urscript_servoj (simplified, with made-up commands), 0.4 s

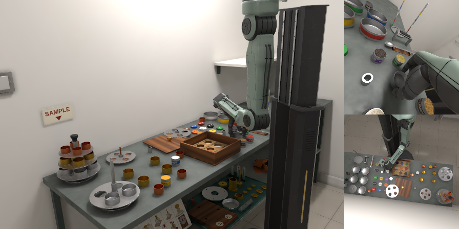R joints 83 -7 106 -38 -98 87, 2 -358 30, 0 0 -100, -100 -9 0, 36, tips 20 18 149, 19 93 150, 8 52 90, -14 48 80. Torso joints 760. Camera 683 1171 657, -17 -94 -28, -98 19 -4
servoj([1.4405, -0.1244, 1.8459, -0.6548, -1.7119, 1.5132])
rq_move(176)
set_thumb([0.020, 0.018, 0.149])
set_index([0.019, 0.093, 0.150])
set_middle([0.008, 0.052, 0.090])
set_ring([-0.014, 0.048, 0.080])
set_torso([0.760])

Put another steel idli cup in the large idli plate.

servoj([1.4410, -0.1232, 1.8740, -0.6575, -1.7347, 1.4948])
rq_move(214)
set_thumb([0.020, 0.029, 0.148])
set_index([0.021, 0.081, 0.149])
set_middle([0.008, 0.052, 0.085])
set_ring([-0.014, 0.048, 0.076])
